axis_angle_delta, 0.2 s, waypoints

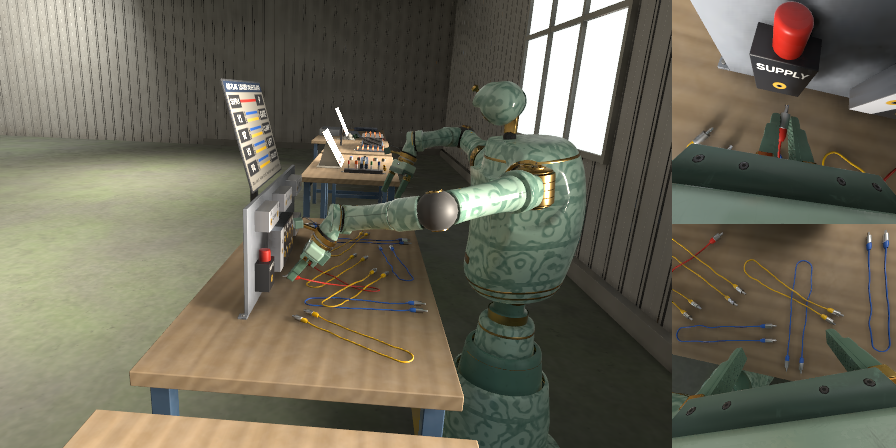R 387 -324 1068, 38 15 -91, 38 -93 1, 110. L 675 240 937, 60 -2 -80, -2 -100 1, 13. Base. Camera 494 1472 1429, 5 -96 -27, -100 -6 4

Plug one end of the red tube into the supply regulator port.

right position: 0.0 0.0 0.0
left position: 0.7 0.7 -0.1; gripper: 0.0
